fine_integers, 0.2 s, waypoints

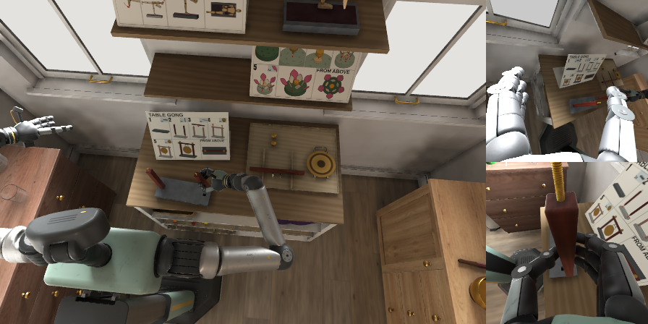R 435 -192 247, 16 81 -56, 99 -13 9, 18, tips 0 -18 144, 23 17 146, 0 17 146, -23 17 146. L 522 363 505, 64 -51 -58, -31 -86 42, 126, tips 0 76 145, 23 -74 147, 0 -74 147, -23 -74 147. Base. Camera 17 -424 1479, 39 4 -92, 9 -100 0
43487,-19246,24725,-17500,-16060,-10157,1772,0,-1829,14427,2303,1692,14643,0,1713,14617,-2303,1715,14635,52198,36339,50480,23983,-1707,10220,12610,0,7573,14487,2303,-7403,14656,0,-7403,14656,-2303,-7404,14656,0,0,0

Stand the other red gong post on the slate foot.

42850,-18013,24918,-16922,-15178,-10031,305,0,958,13003,2303,-38,13965,0,179,13986,-2303,64,13985,52207,36333,50484,23980,-1707,10218,12610,0,7576,14485,2303,-7410,14652,0,-7410,14652,-2303,-7410,14652,0,4,1
